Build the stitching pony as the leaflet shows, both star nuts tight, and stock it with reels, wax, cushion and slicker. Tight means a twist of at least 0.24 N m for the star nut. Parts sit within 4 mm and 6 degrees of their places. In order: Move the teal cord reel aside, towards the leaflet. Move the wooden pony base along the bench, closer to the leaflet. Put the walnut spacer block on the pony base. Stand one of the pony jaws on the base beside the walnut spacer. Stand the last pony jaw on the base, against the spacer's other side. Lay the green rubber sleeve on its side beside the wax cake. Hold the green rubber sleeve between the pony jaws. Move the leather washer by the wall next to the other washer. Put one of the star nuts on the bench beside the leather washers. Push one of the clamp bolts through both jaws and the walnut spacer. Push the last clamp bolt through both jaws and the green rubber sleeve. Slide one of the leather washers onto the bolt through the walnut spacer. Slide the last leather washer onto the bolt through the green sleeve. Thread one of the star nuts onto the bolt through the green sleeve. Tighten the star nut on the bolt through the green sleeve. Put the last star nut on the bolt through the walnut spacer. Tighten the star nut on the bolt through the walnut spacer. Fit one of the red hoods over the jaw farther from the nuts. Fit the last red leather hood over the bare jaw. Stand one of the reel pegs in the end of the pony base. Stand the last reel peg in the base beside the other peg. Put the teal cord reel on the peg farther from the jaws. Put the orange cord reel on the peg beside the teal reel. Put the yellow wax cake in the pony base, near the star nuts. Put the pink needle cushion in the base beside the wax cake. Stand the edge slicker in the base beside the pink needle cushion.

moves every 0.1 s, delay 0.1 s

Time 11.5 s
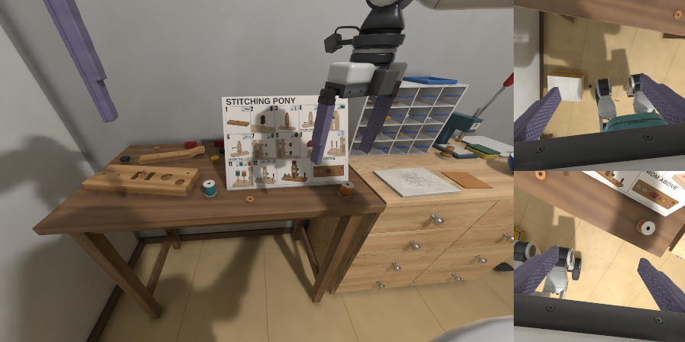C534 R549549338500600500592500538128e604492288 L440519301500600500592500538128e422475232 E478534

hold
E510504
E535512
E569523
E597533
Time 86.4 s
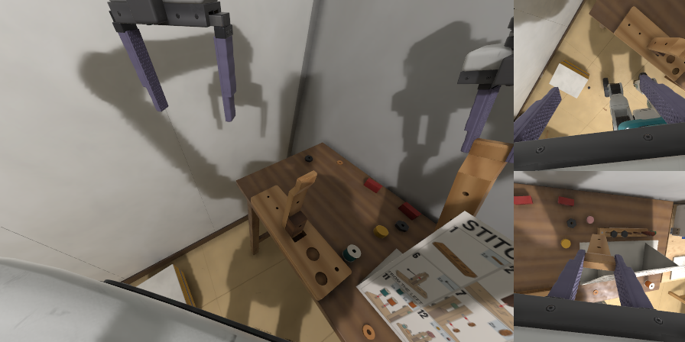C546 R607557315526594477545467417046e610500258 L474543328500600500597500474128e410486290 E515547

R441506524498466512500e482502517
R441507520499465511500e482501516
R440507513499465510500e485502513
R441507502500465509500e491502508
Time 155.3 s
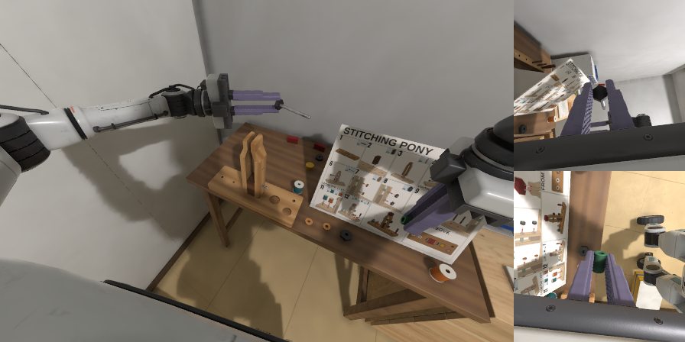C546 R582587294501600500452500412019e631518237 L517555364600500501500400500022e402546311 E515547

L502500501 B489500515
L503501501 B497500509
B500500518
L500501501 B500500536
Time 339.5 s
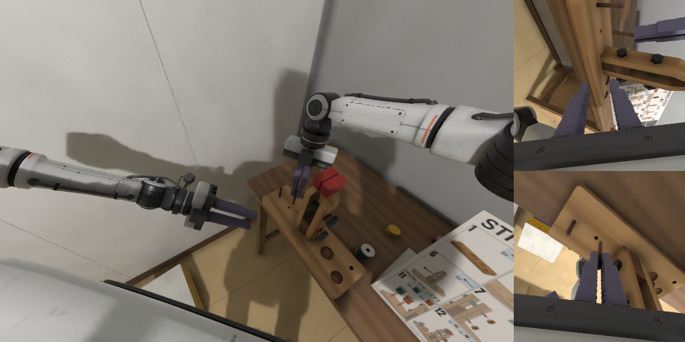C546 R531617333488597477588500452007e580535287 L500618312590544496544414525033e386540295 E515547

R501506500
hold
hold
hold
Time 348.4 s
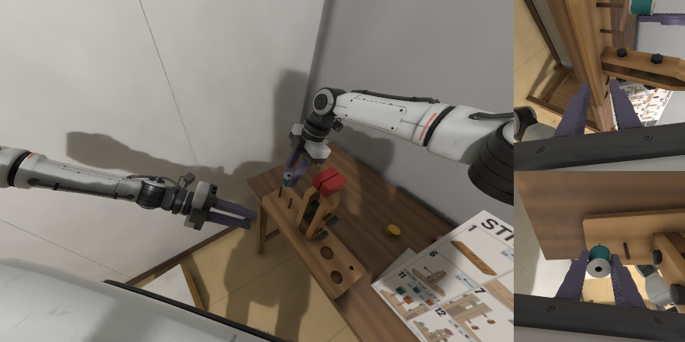C546 R528615346475596492532500405035e580535287 L500618312590544495544413525033e386540295 E515547

R495501499e495496502
R495501499500500499500e494496502
R495501499
R495501498
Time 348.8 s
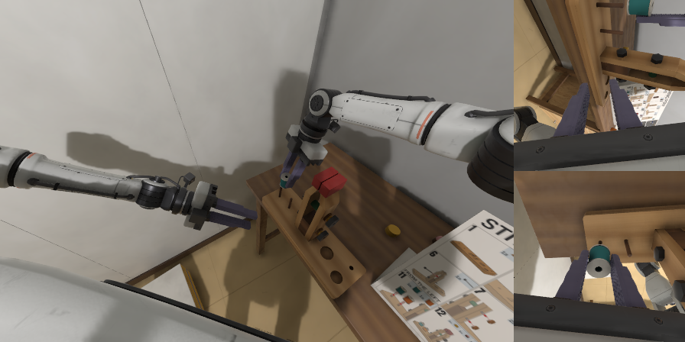C546 R526615346476597492532500405035e579534287 L500618312590544495544414525033e385540295 E515547

R495501498
R495502498
R496503499
R498504499
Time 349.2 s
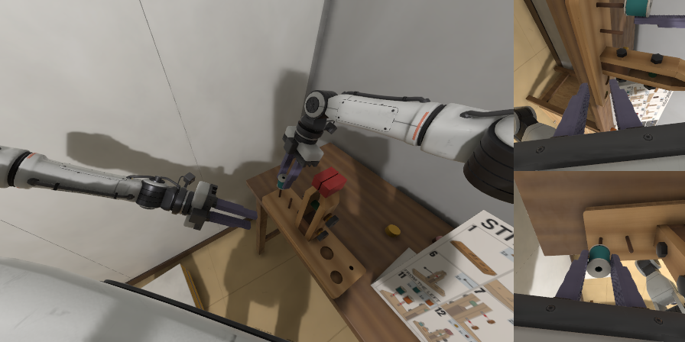C546 R524616345476597492532500405035e578535287 L500618312590544495544413525033e386540295 E515547

R499505499
R500505500
R500505500
R500505500
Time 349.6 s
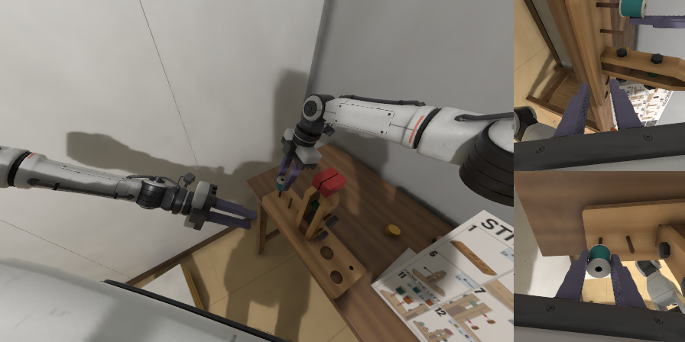C546 R523618345476597492532500405035e577536288 L500618312590544495544414525033e385540295 E515547

R500505500
R500505500
R500506500
R500506500
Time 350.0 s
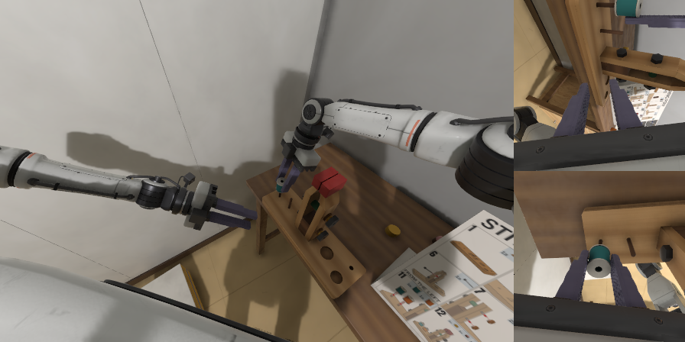C546 R523620345476597492532500405035e577537288 L500618312590544495544414525033e385540295 E515547

R500505500
R500505500
R500505500
R501505501
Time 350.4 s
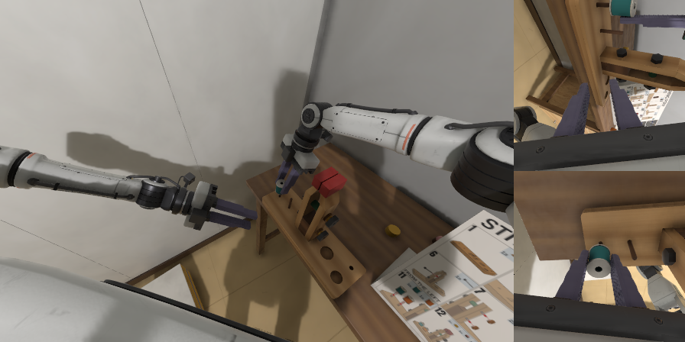C546 R523623345476597492532500405035e577539288 L500618312590544495544413525033e385540295 E515547

R501505501
R500505500
R499506499
R500506500
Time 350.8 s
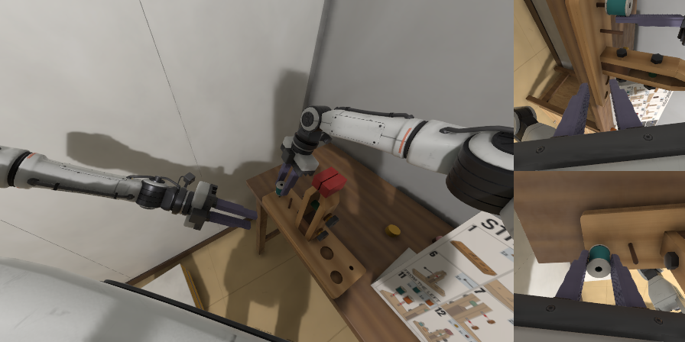C546 R523625345476597492532500405035e576540288 L500618312590544495544414525033e385540295 E515547

R500505500
R500505500
R500505500
R500505500
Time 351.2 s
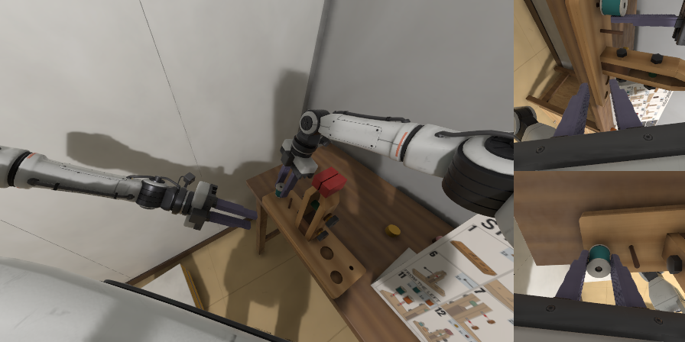C546 R523627345476597492532500405035e576542288 L500618312590544495544413525033e385540295 E515547

R500505500
R500505500
R500505500
R500504500
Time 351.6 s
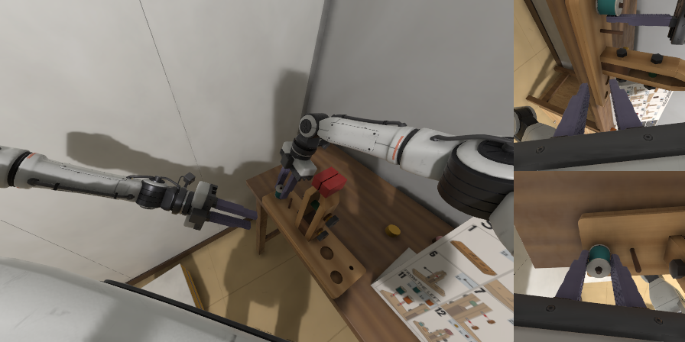C546 R523630345476597492532500405035e576543288 L500618312590544495544414525033e385540295 E515547

R500502500
R500501500
hold
hold
R500501500500500500515
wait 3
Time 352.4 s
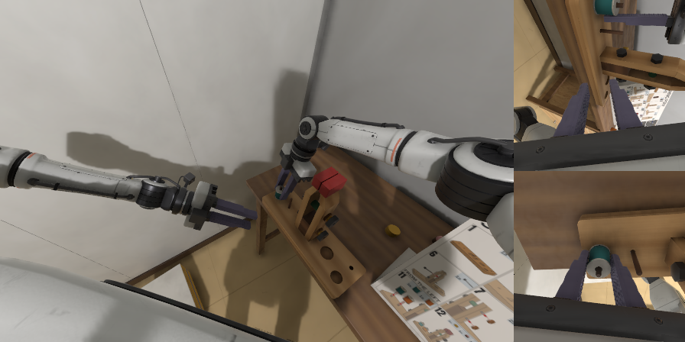C546 R523631345476597492532500405035e575544288 L500618312590544496544413525033e386540296 E515547

hold
hold
R501496500
R503489501
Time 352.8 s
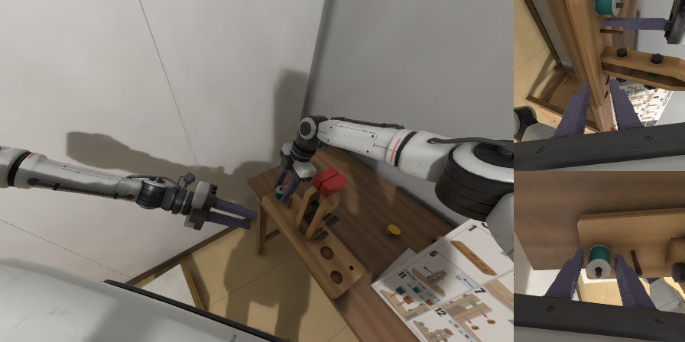C546 R523631345476597492532500405050e575544288 L500618312590544495544414525033e385540295 E515547

R507478502e507485499
R512467501500499500500e511478498
R524463496500496500500e522477494
R539465488500491500500e533476489
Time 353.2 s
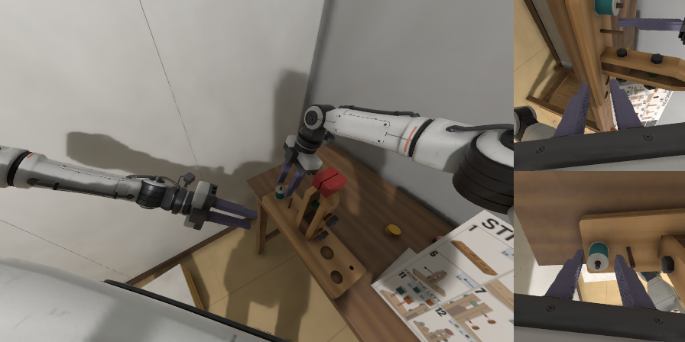C546 R526622345476597492532500405050e579538287 L500618312590544495544414525033e386540295 E515547

R548471480499489500500
R549476472499490500500
R546483463499492500500
R542491455499494500500e547487466
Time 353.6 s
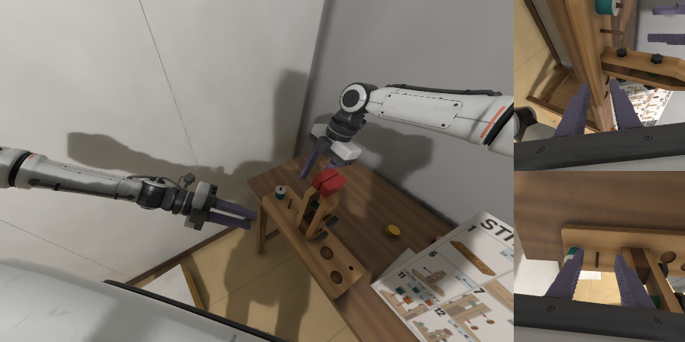C546 R545609337478597489545501411050e596529280 L500619312590544495544413525033e386540295 E515547

R537498449499496499500
R532502446
R529504444499499500500
R528506443
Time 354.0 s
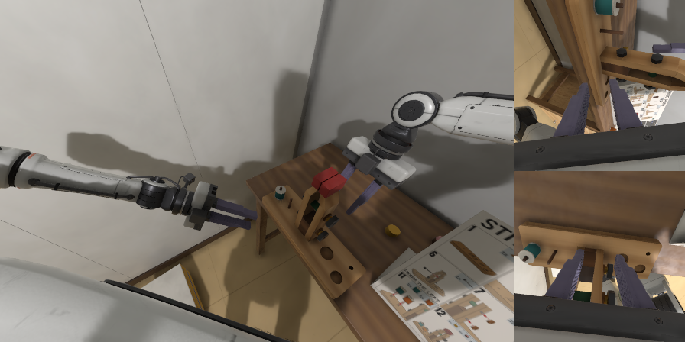C546 R562607316479597489550501414050e617525262 L500618312590544495544413525033e386540295 E515547

R528506443e529502451
R528506443e526503446
R528506443499499500500
R528506443
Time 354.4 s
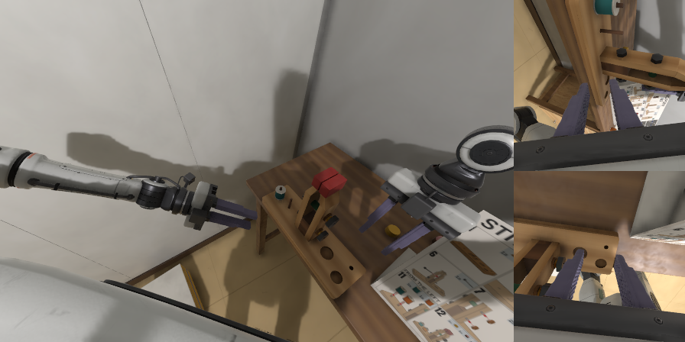C546 R575609291479597489551501414050e631526239 L500618312590544495544413525033e386540295 E515547

R528506443
R528506443
R528506443
R528507443
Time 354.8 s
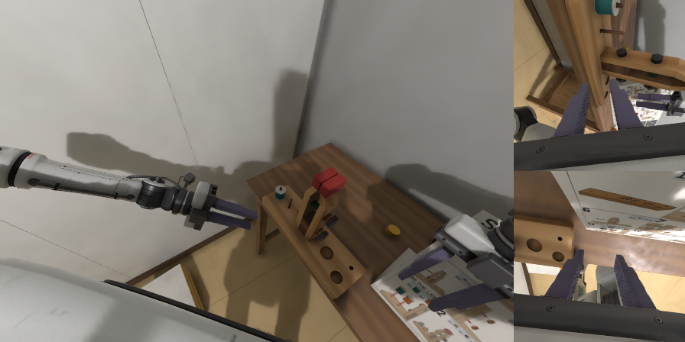C546 R587611266478597489551502414050e637534208 L500618312590544495544413525033e385540295 E515547

R528507443
R528506443498499499500e469530431
R528506443
R528507443e458509443
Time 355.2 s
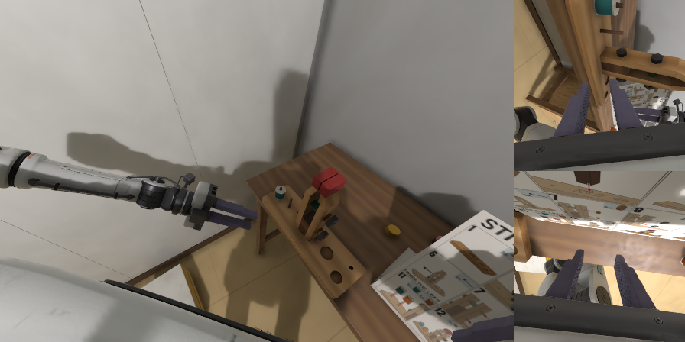C546 R599613242479597489552501414050e627548175 L500618312590544495544413525033e385540296 E515547

R528507442498498500500e458490449
R527507441498496500500e459480457
R525508440498493499500e461473465
R521510439499488499500e463466472
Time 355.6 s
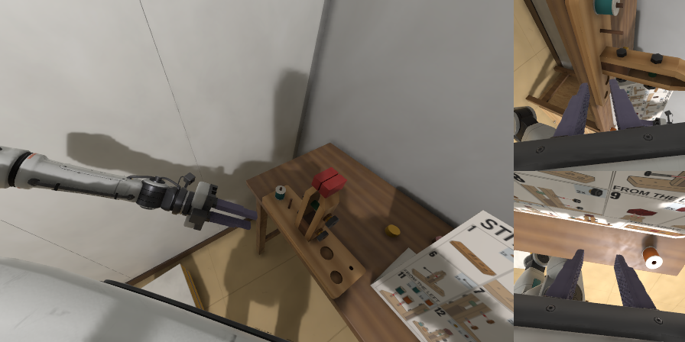C546 R611617217478597488554501416050e608547152 L500619312590544495544413525033e386540296 E515547

R515514444499484499500e467471479
R510520452498483499500e480471490
R506521468498487500500e496471500
R503517486499494500500e507476506
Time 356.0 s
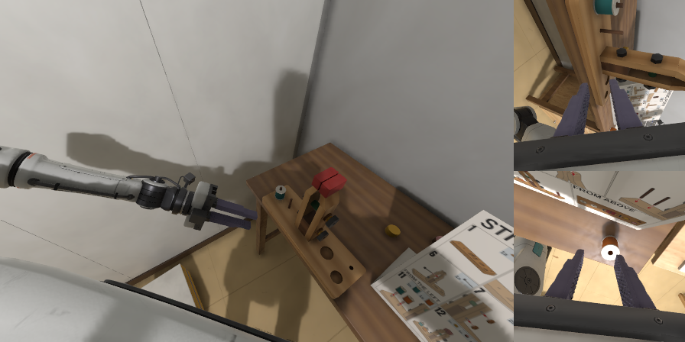C546 R617623193482597482571501430050e594534143 L500618312590544496544413525033e386540296 E515547

R501511497500498499500e508485506
R500505499
hold
hold
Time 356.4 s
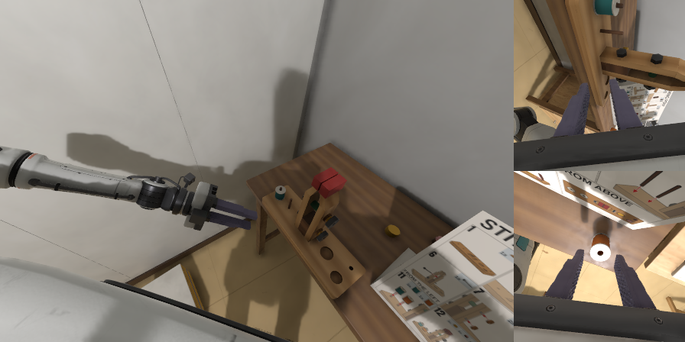C546 R618629189483597481575500434050e597527145 L500619312590544496544413525033e386540296 E515547

hold
R501504500
R501509500e508496506
R501516501e514494510
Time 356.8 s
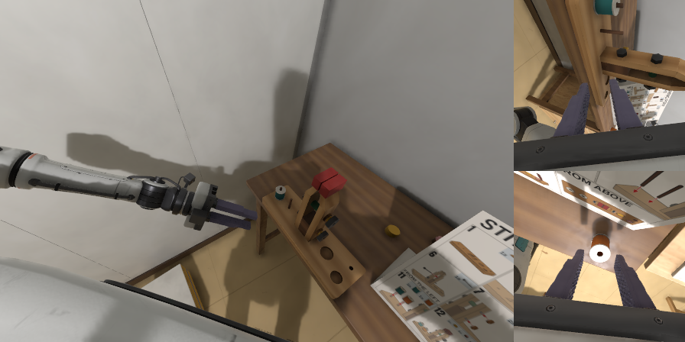C546 R618630189483597481575500434050e597528145 L500619312590544495544413525033e386540296 E515547

R501521500e515499510
R501518500e511504507
R500512500e506504503
R500506500500500500500e502502500
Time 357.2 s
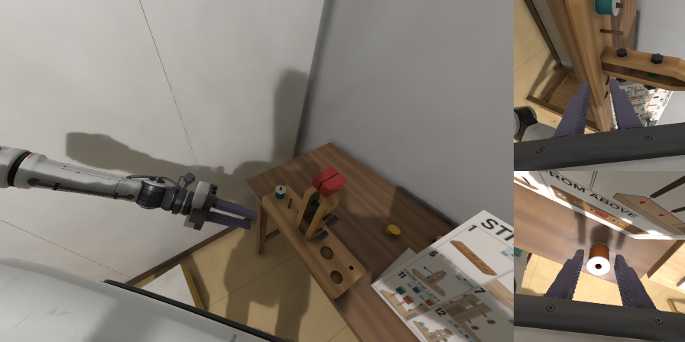C546 R618637189483597481575500434050e602526149 L500618312590544496544414525033e385540295 E515547

Re501502501
hold
hold
R499500500500500500460
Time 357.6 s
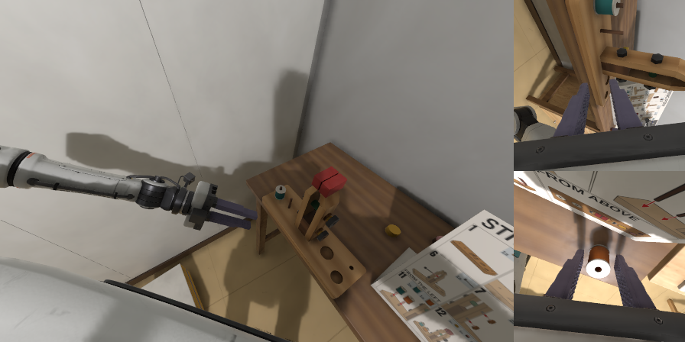C546 R618638189483597480575500434050e603527149 L500618312590544495544413525033e385540295 E515547

R500500500500500500460
R500500500500500500460
R500500500500500500460
R500500500500500500490
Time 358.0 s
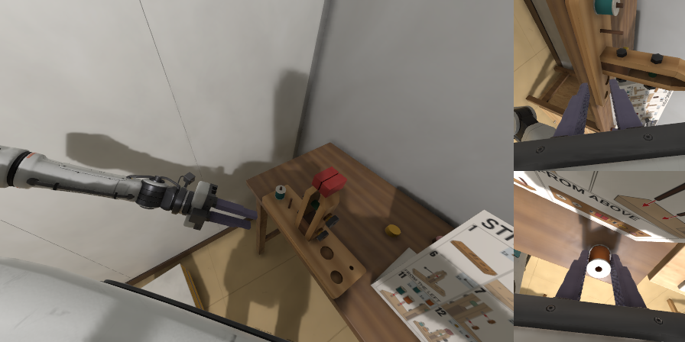C546 R618638189483597480575500434035e603527149 L500618312590544495544413525033e385540295 E515547

R500500500500500500490
R500499500500500500490
R500494500
R499486502
R496476513
R492468527e503497503
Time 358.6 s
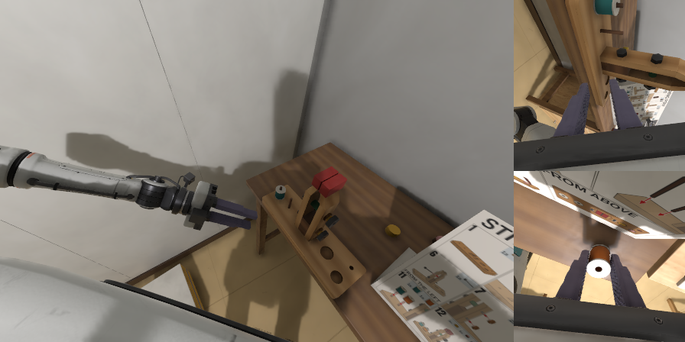C546 R618635189483597481575500434034e602526148 L500618312590544496544414525033e385540295 E515547

R488467541e514504509
R484470551e526509517
R482472555e534512526
R481474557e539514535
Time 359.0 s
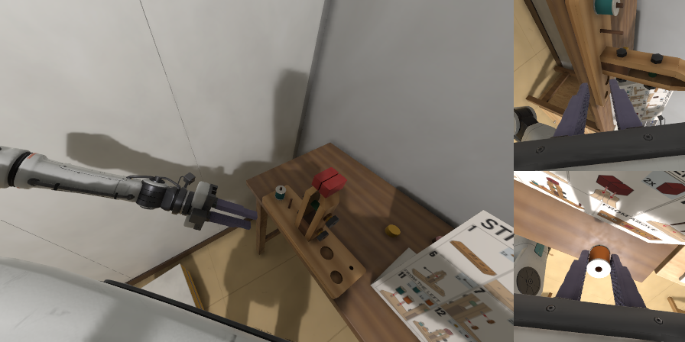C546 R613621206484597480575499434034e608527152 L500618312590544496544413525033e386540296 E515547

R479478558e541516542
R477482558e541517552
R476486559
R475490559
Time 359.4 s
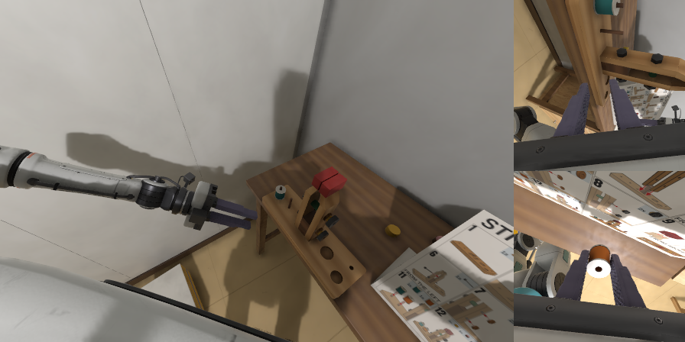C546 R604611231484597480575499434034e625533171 L500618312590544495544414525033e385540295 E515547

R473494558
R472496558
R471497558
R472498558
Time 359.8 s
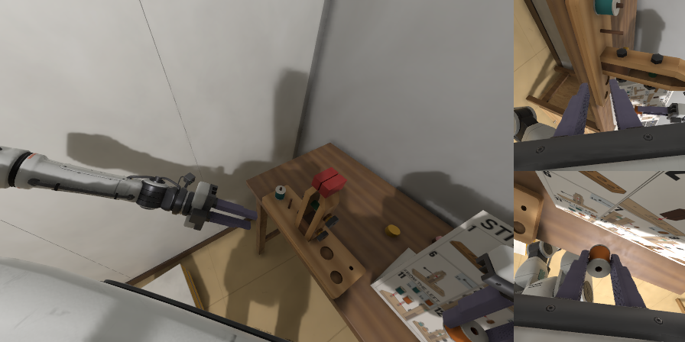C546 R593608257483596479575499434034e637540203 L500619312590544496544414525033e386540296 E515547

R472498559
R472498559e487504565
R473498558e482501560
R473498558e476500558
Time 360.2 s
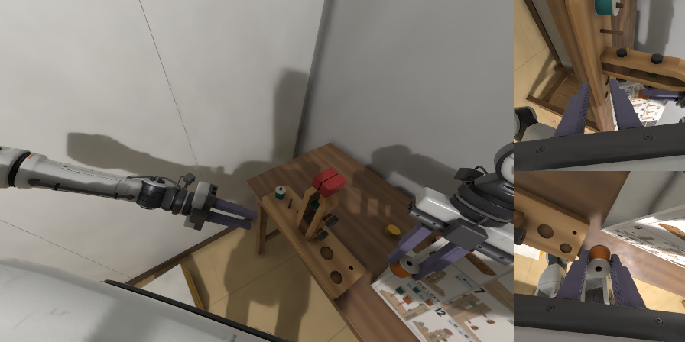C546 R580607282483596479575499434034e634543234 L500618312590544496544414525033e385540295 E515547

R473499559
R473499559
R470500557
R467502555
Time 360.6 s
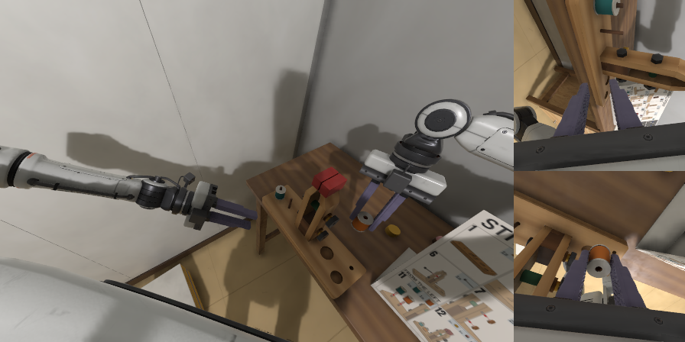C546 R567606308483596479575499434034e621544260 L500618312590544496544414525033e385540295 E515547

R462506550
R457511544
R454516535e451502529
R455518526
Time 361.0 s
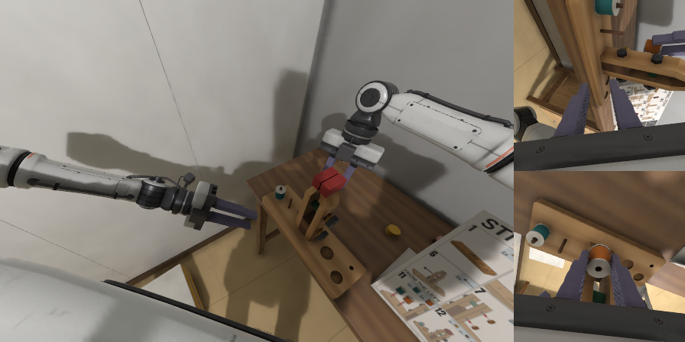C546 R550608329483596479575499434034e599545278 L500618312590544496544414525033e385540295 E515547

R468515517
R483511509
R495506505
hold
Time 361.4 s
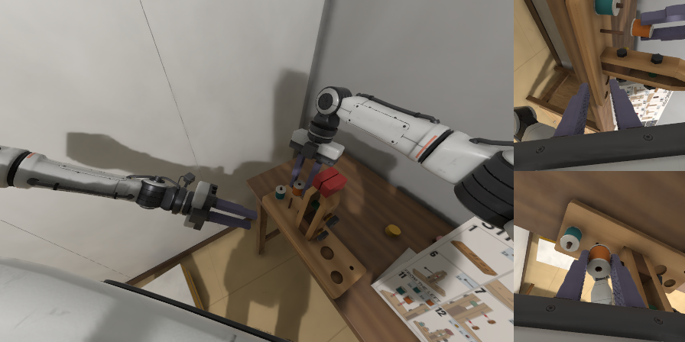C546 R535614337483596480575499434034e584547285 L500618312590544495544414525033e386540295 E515547

hold
hold
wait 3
R499500499
R498500498
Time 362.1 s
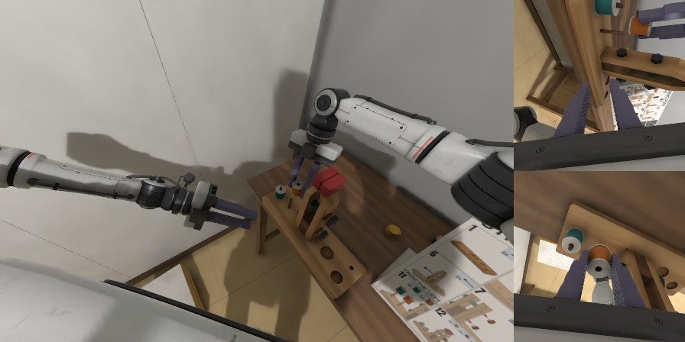C546 R534614337483597480575500434034e583547285 L500618312590544495544413525033e385540295 E515547

R497501497
R497501496
R496501496
R496501496
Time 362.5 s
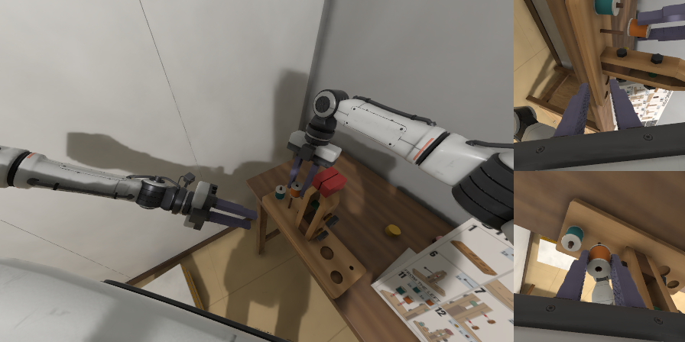C546 R533615336483597480575500434034e584547285 L500618312590544495544413525033e385540295 E515547

R496501496
R496501496
R496501496
R497502496
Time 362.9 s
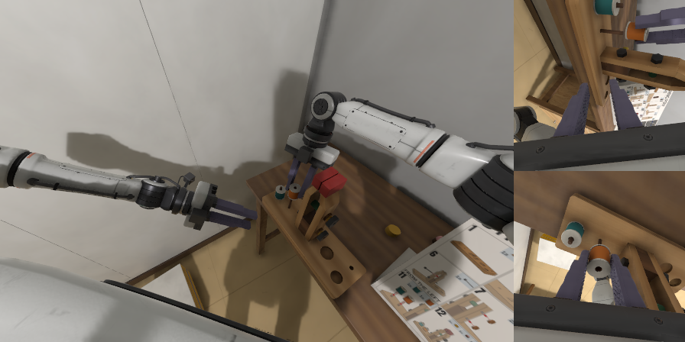C546 R532615334483597480575500434034e585548285 L500618312590544495544413525033e385540295 E515547

R498504497
R499505499
R500505500
R500505500
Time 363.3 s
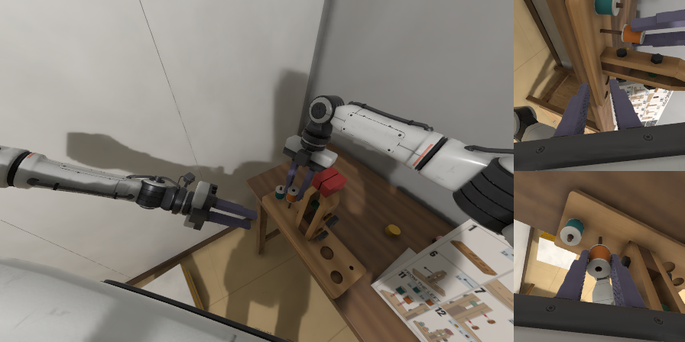C546 R530617333483597480575500434034e585549285 L500618312590544495544413525033e385540295 E515547

R500505500
R500506500
R500506500
R500506500
